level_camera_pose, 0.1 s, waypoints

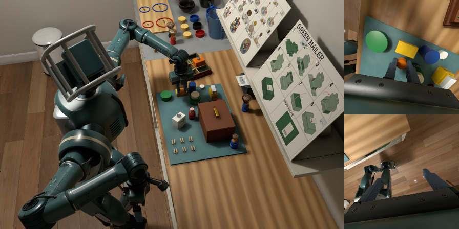R -144 1123 664, 0 100 0, -4 0 -100, 110. L -2 1327 1418, 0 100 0, 95 0 30, 25. Base. Camera 2242, -3 73 69, 100 4 0
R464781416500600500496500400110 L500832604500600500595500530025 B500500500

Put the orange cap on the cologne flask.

L501827608500600500590500544000 B500501500
